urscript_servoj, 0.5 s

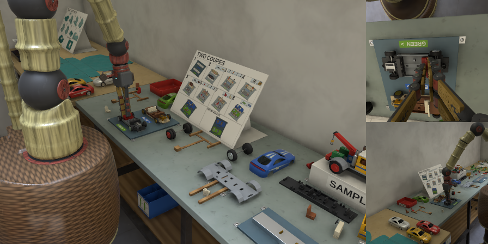R joints -39 5 44 100 -10 36 47, 392 262 51, 0 -13 -99, -1 99 -13, 3. Torso joints 192. Base. Camera -147 -896 647, 52 72 -46, 81 -58 1
servoj([-0.6887, 0.0928, 0.7596, 1.7522, -0.1740, 0.6208, 0.8261])
rq_move(249)
set_torso([0.192])
set_base([0.000, 0.000, 0.0000])

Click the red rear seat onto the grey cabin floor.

servoj([-0.6896, 0.1095, 0.7699, 1.7448, -0.1809, 0.6053, 0.8340])
rq_move(255)
set_base([0.000, 0.000, -0.0002])
